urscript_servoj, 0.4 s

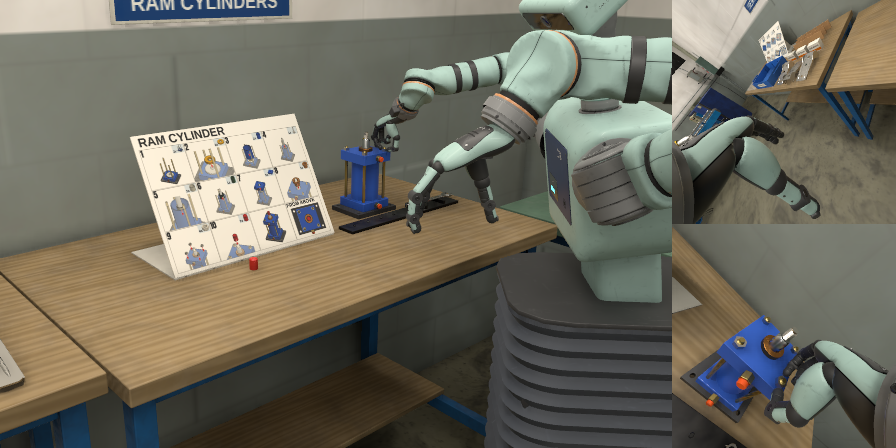R joints 122 119 -120 117 -140 78 -127, 426 -533 156, 0 0 -100, 69 -73 0, 11, tips 14 22 90, 14 56 92, 6 36 62. L joints 73 147 -50 131 129 -69 57, 329 436 308, 0 0 -100, -94 -35 0, 81, tips 13 10 103, 18 -89 104, 3 -90 105. Torso joints 203. Base. Camera 400 1237 576, 8 -94 -33, -100 -9 1
servoj([2.1237, 2.0750, -2.0876, 2.0390, -2.4405, 1.3611, -2.2153]) # right
rq_move(219) # right
set_thumb([0.014, 0.022, 0.090]) # right
set_index([0.014, 0.056, 0.092]) # right
set_middle([0.006, 0.036, 0.062]) # right
servoj([1.2823, 2.5640, -0.8675, 2.2944, 2.2491, -1.2094, 0.9993]) # left
rq_move(0) # left
set_thumb([0.013, 0.010, 0.103]) # left
set_index([0.018, -0.089, 0.104]) # left
set_middle([0.003, -0.090, 0.105]) # left
set_torso([0.203])
set_base([0.000, 0.000, 0.0000])

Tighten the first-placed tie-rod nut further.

servoj([2.1209, 2.0700, -2.0868, 2.0377, -2.4448, 1.3687, -2.2011]) # right
rq_move(243) # right
set_thumb([0.014, 0.027, 0.090]) # right
set_index([0.014, 0.051, 0.092]) # right
set_middle([0.006, 0.037, 0.062]) # right
set_base([0.000, 0.000, 0.0001])
